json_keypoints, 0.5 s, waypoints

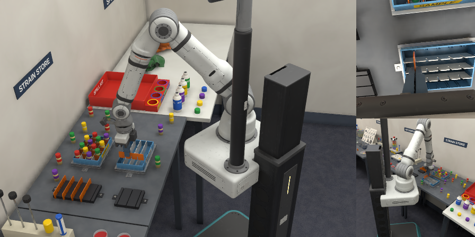R 349 339 76, 1 0 -100, 59 -81 0, 1. Base. Camera -846 1051 1190, 63 -52 -57, -66 -75 -4
{"arm": {"points": [348.0, 338.5, 196.3, 342.9, 347.1, 76.3, 355.2, 330.1, 76.4]}, "base": [0.0, 0.0, 0.000]}

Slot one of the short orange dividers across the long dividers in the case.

{"arm": {"points": [348.1, 338.7, 184.1, 343.4, 347.0, 64.1, 355.1, 330.8, 64.2]}}
